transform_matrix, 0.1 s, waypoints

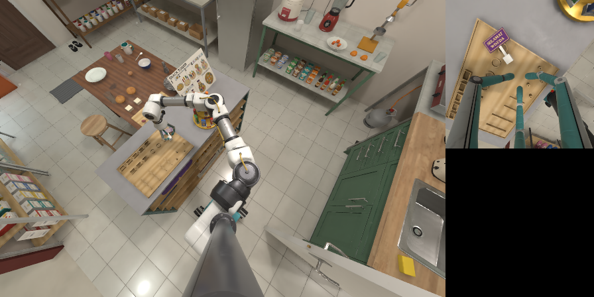R 632 -170 148, 0 0 -100, -100 -7 0, 29, tips 0 -21 200, 18 10 200, -18 10 200. Base. Head -50 68. Camera 16 -51 1119, 24 -28 -93, -76 -65 0
matrix: 0.070 -0.998 0.002 0.632 -0.998 -0.070 -0.001 -0.170 0.001 -0.002 -1.000 0.148; gripper: 0.029; thumb: 0.000 -0.021 0.200; index: 0.018 0.010 0.200; middle: -0.018 0.010 0.200
base: 0.000 0.000 0.000
head: -0.865 1.186

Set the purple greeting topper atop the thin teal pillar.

matrix: 0.071 -0.997 0.003 0.631 -0.997 -0.071 -0.001 -0.171 0.001 -0.003 -1.000 0.148; index: 0.018 0.010 0.199; middle: -0.019 0.011 0.200
base: 0.027 0.000 0.000
head: -0.864 1.186
